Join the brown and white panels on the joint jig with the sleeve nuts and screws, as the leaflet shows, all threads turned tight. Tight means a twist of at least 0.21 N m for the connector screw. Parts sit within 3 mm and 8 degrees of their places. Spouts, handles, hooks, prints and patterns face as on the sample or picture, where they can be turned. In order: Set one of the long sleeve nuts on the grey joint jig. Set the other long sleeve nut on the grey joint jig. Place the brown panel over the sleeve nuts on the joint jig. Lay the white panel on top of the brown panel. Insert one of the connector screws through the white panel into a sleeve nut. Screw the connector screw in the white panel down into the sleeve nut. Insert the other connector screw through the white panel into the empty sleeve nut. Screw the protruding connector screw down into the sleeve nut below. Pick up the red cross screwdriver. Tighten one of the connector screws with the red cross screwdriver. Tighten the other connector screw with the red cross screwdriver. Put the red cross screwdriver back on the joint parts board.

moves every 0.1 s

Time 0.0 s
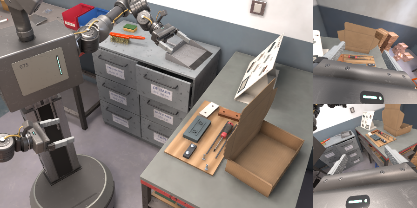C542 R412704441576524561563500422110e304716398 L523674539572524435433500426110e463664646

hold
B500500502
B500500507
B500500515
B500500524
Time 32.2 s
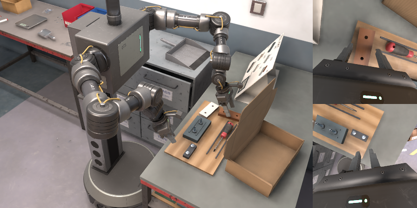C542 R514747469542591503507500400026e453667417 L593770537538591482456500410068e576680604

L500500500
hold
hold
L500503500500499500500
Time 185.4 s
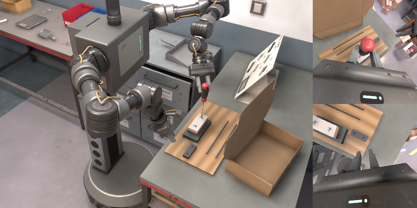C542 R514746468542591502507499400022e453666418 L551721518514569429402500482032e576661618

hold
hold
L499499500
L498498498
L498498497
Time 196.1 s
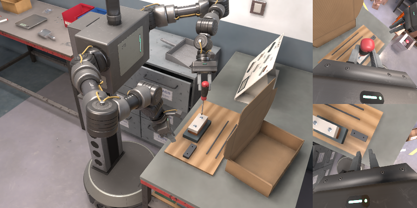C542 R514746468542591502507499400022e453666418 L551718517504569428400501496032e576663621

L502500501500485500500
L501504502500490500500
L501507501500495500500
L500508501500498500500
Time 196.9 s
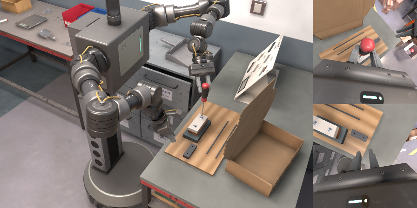C542 R514746468542591502507499400022e453666418 L551721517515569429402501480032e576661616

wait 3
L499500500
L498500499
L497501498
L498502499
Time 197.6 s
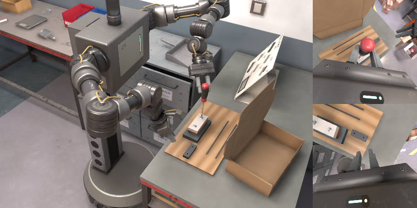C542 R514746468542591502507499400022e453666418 L551721517515569429402501481032e576661616

L499503500
L500503500
L500503500
hold
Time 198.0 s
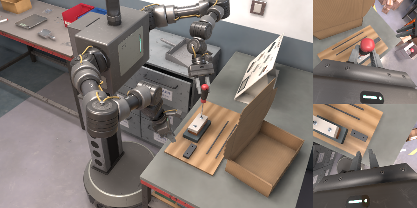C542 R514746468542591502507499400022e453666418 L551722516515569429402501481032e576662615

L500500500
hold
hold
hold
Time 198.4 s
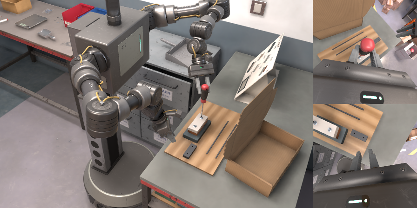C542 R514746468542591502507499400022e453666418 L551722516515569429402501481032e576662615

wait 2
L500500500500501500500
L500501501500507500500
L499502501500514500500
L499503501500519500500
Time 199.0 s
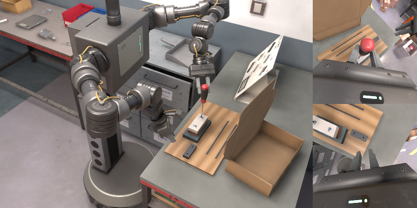C542 R514746468542590502507499400022e453666418 L551722516509569428401501488032e576664619

L499503501500520500500
L499503502500520500500
L499503500501520500500
L499504501501520500500
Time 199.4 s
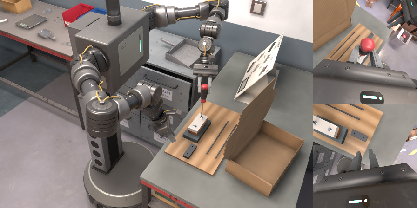C542 R514746468542591502507499400022e453666418 L550722517490569428401501514032e577669625

L499504501501520500500
L499504503500520500500
L499504501501521500500
L499504502501520500500
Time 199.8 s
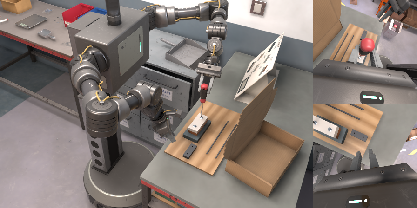C542 R514746468542591502507499400022e453666418 L550722517472568433408501539032e577671626

L499504500502519500500
L500504501501513500500
hold
hold
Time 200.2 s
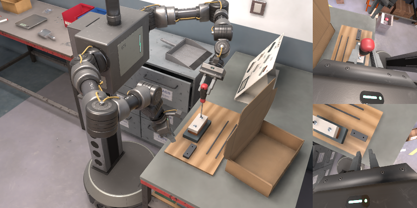C542 R514746468542591502507499400022e453666418 L550722517460568439417501555032e577671623

hold
L500503499502495500500
L501503497503491500500
L501503499502492500500
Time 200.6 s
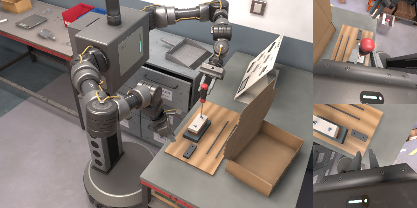C542 R514746468542591502507499400022e453666418 L550722517462569438415501552032e577671623

L500503500501496500500
hold
hold
L500503500
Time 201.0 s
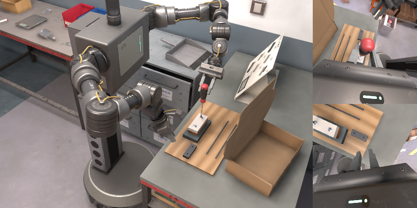C542 R514746468542591502507499400022e453666418 L550722517466569436412500548032e577671624

L500503500501504500500
L500504501501511500500
L500504501501517500500
L500504501501519500500
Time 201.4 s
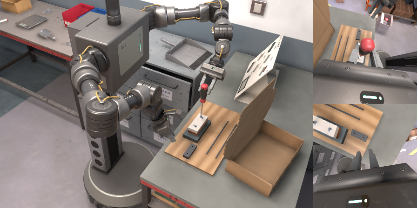C542 R514746468542590502507499400022e453666418 L550722517460569439416500555032e577670622

L499504500502520499500
L499504501501520499500
L499504501501520499500
L501504501501520500500
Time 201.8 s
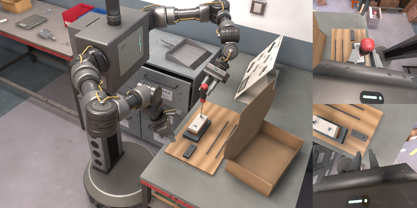C542 R514746468542590502507499400022e453666418 L550722517444569453435500576032e577667614

L499504502501520499500
L499504502501520499500
L500504502501520499500
L500504500502521499500
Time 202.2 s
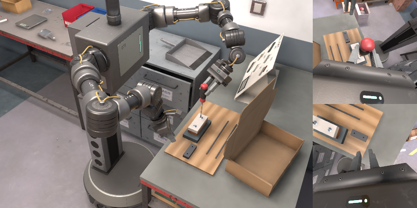C542 R514746468542591502507499400022e453666418 L550722518434569469458500591032e574661603

L500503501501516499500
L500503501501509499500
hold
hold
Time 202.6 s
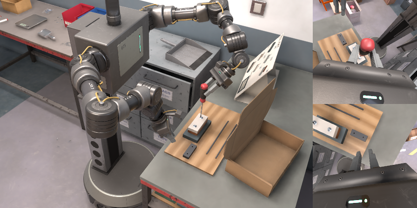C542 R514746468542590502507499400022e453666418 L550722518430569479471500596032e571657594

hold
L500503500501496499500
L500502498502492499500
L500502500501493499500
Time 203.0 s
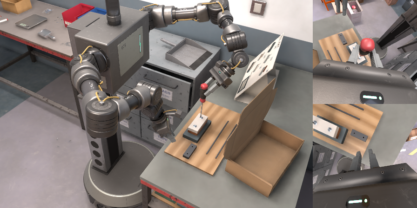C542 R514746468542590502507499400022e453666418 L550722518432569477467500594032e572658597

hold
hold
hold
hold
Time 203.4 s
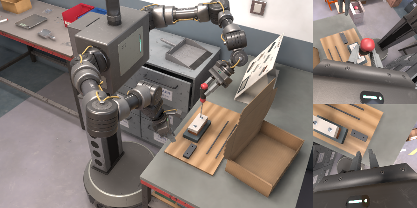C542 R514746468542591502507499400022e453666418 L550722518432569474464500593032e573659599

L500503499502504499500
L500503501501511499500
L500503501501518499500
L500503502501520499500
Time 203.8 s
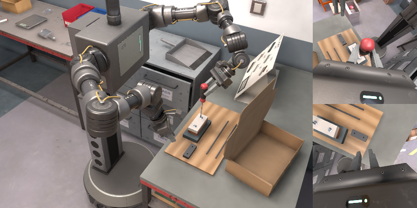C542 R514746468542591502507499400022e453666418 L550722518429569482476500597032e570656592

L500503500502521499500
L500503500502521499500
L501503502501517499500
L501503502501510499500
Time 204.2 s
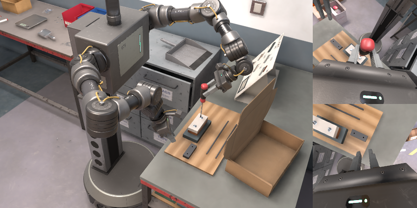C542 R514746468542591502507499400022e453666418 L550722518427569500499499600032e560650575

hold
L500503501501501499500
hold
L500503501
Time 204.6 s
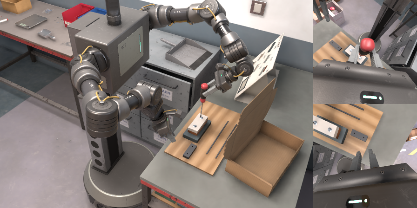C542 R514746468542591502507499400022e453666418 L550722518427568504505500600032e559650574

L499503501501496498500
L499502501501492498500
L500502501501492499500
hold
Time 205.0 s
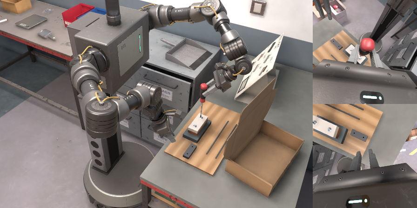C542 R514746468542590502507499400022e453666418 L549722518428569499498500600032e562650578

hold
hold
hold
L500496501501499499500
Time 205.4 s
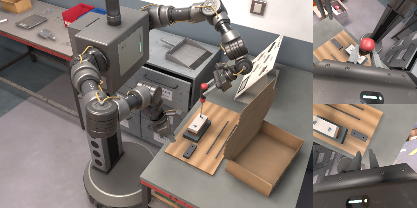C542 R514746468542590502507499400022e453666418 L550722518428569498497500600032e562651578

L500490501501497499500
L499487500501491499500
L499489499500486500500e515501532
L498494498500481500500
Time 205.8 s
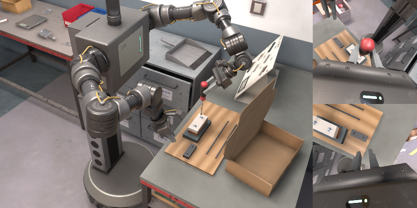C542 R514746468542591502507499400022e453666418 L549719518429570492487499599032e565650584

L499498500499479500500
L500499500499479500500
L500500499499478500500
L500499497500478500500
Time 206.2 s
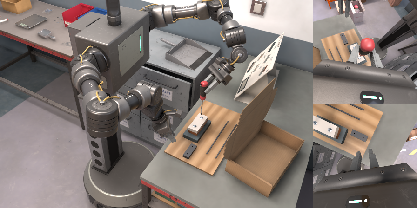C542 R514746468542591502507499400022e453666418 L549718518434570473461499592032e572656600

L499500497500478500500
L500500499499478500500
L500500500499479500500
L501500500499479500500
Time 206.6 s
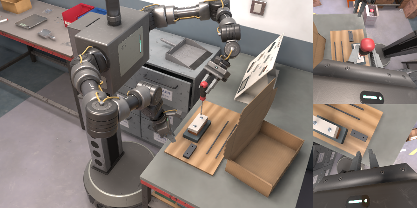C542 R514746468542591502507499400022e453666418 L549718517445570454436500577032e576663613

L500500498500479500500
L500500498500478500500
L501500498500478500500
L501500501499479500500
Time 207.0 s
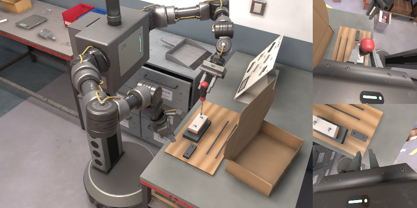C542 R514746468542591502507499400022e453666418 L549718516460570441417500556032e577667621

L502500502499479500500
L501500502499479500500
L502500500500478500500
L501501500500479500500
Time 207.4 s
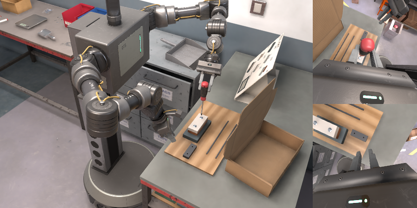C542 R514746468542591502507499400022e453666418 L550719517479570431405500530032e577668625

L502500500500479500500
L502500501500478500500
L502500502500478500500
L502500502500479500500e497484483
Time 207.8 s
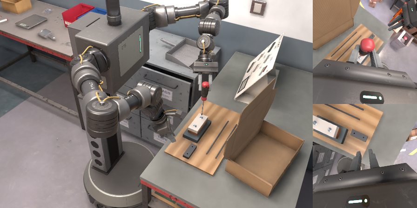C542 R514746468542591502507499400022e453666418 L551719517499570428400500502032e577666623

L502500502500480500500
L501500501500483499500
L500501501500486499500
L501505501500491500500
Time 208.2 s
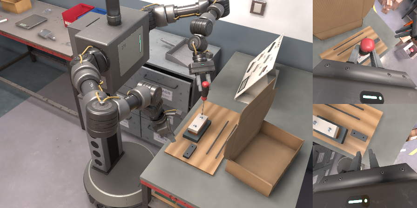C542 R514746468542591502507499400022e453666418 L551719517516569430402501479032e575660616

L501508501
L501508502
L500504501500500500500
hold
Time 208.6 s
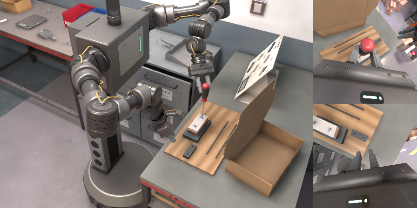C542 R514746468542591502507499400022e453666418 L552721518518569430403501475032e575661615

L499501500
hold
hold
hold
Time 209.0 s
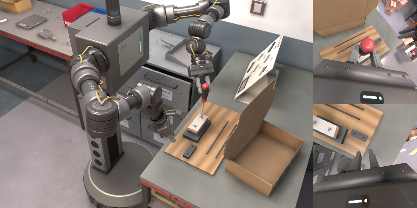C542 R514746468542591502507499400022e453666418 L552722518518570431403501475032e576661614

hold
L499499499
L498499497
L498500498
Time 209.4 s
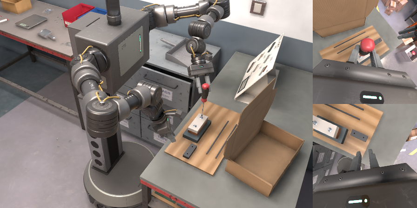C542 R514746468542591502507499400022e453666418 L551722517518570431403501475032e575661614

L499502499
L499503500
L500503500
L500502500
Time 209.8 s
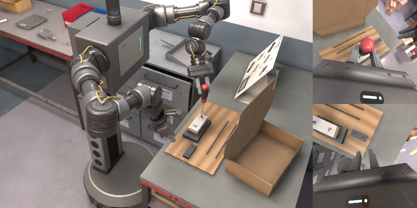C542 R514746468542591502507499400022e453666418 L551722517518570430403501475032e576661613

L500500500
hold
hold
hold
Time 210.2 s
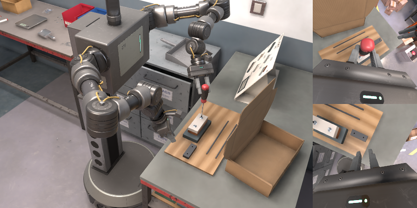C542 R514746468542591502507499400022e453666418 L551722517518570430403501475032e576661613

hold
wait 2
L500501500500505500500
L499502501500513500500
L499502501500519500500
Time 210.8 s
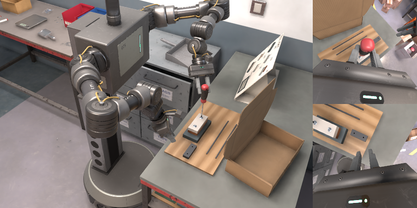C542 R514746468543590502507499400022e453666418 L551723517512570429401501485032e576664616

L499502501500520500500
L500502501500521500500
L499502501500521500500
L500503501500521500500
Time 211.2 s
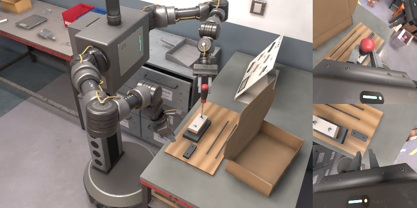C542 R514746468542591502507499400022e453666418 L551723517495569428400501508032e577670625

L500503499501522500500
L500503499501522500500
L500503501500522500500
L498504501500522499500
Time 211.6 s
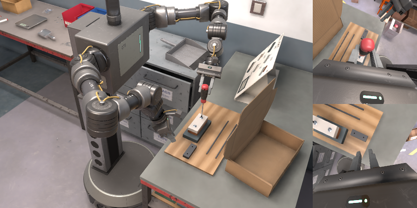C542 R514746468542591502507499400022e453666418 L551723517473569433407500537032e577672626

L498504501500522499500
L498503501500519499500
L500503501500514500500
L500504501500510500500
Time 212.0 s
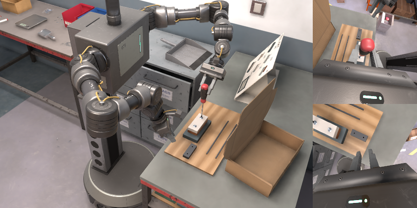C542 R514746468542591502507499400022e453666418 L550723518461569439416501554032e577672623

L498503499501509499500
L498503499501509499500
L500504499501509500500
L500504501500508500500
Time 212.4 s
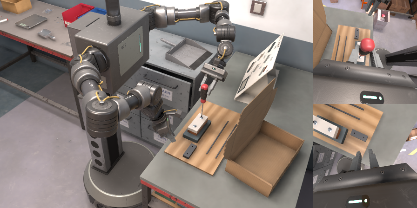C542 R514746468542590502507499400022e453666418 L550723518455570444422500563032e577671620

L500504500500508500500
L498503501500509499500
L500503501500509500500
L500503501500509500500
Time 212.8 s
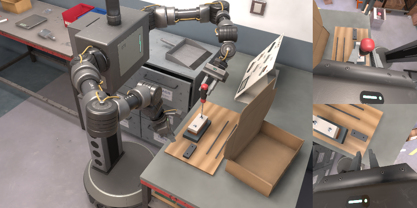C542 R514746468542591502507499400022e453666418 L550723518450569448428501569032e577670618

L500503501500509500500
L498503499501509499500
L498504499501509499500
L498503499501509499500
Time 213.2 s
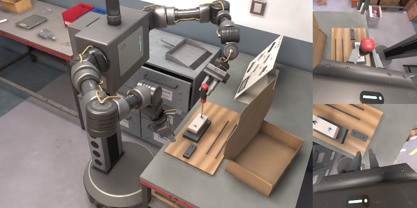C542 R514746468542591502507499400022e453666418 L550723518446570453435501576032e577668615

L500504500500509500500
L500500500500499500500
hold
L500500500
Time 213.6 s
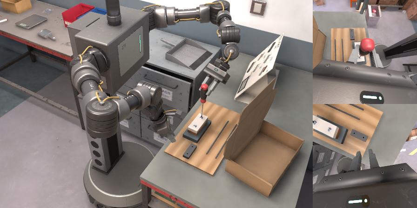C542 R514746468542591502507499400022e453666418 L550723518446570453435501576032e577668614

hold
hold
L500500499500495500500
L500498499500491500500
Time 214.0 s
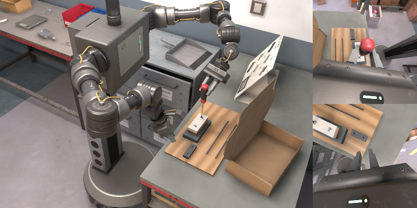C542 R514746468542591502507499400022e453666418 L550723518447570452433500574032e577668615

L500494501499492500500
L500488501499494500500
L498487496500492500500
L495488492500488500500
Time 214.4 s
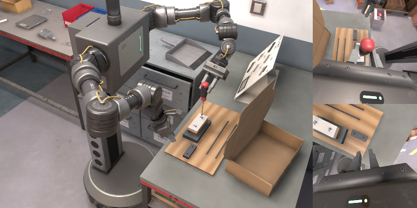C542 R514746468542591502507499400022e453666418 L550719517453570446425500566032e577668618

L493493488500484500500
L492497487500481500500
L494500486500480501500
L494500485500479501500
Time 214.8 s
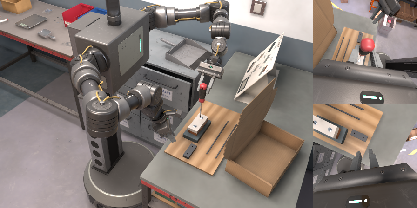C542 R514746468542591502507499400022e453666418 L548718512467570436411500546032e577669619

L492500487499479500500
L492499487499480500500
L492500488499480500500
L492500487500480500500
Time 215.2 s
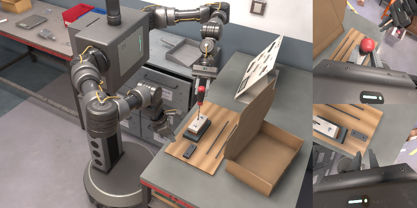C542 R514746468542591502507499400022e453666418 L545718507485569429402500521032e577670615

L492500488500481500500
L493500489500482500500
L495501492500485500500e494486476
L496503494500488500500
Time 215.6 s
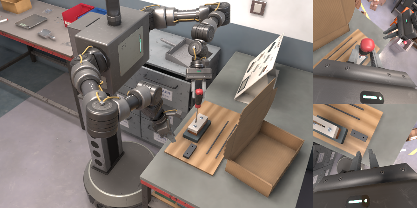C542 R514746468542591502507499400022e453666418 L542718503501569428400500499032e575666606

L498505497500493500500
L499508499
hold
L500504501
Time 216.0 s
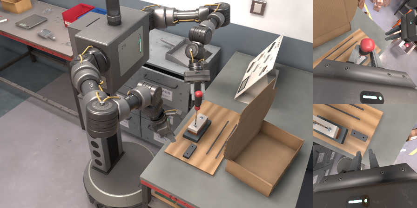C542 R514746468542591502507499400022e453666418 L542721502504569428400500494032e575666602

hold
L499501500
L500500500
hold
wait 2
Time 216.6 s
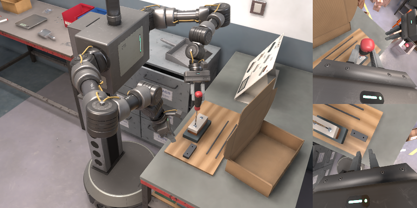C542 R514746468542591502507499400022e453666418 L542721502504569428400500494032e575666603

L500500500
L500501501
L500502501
L500503501
L500503500
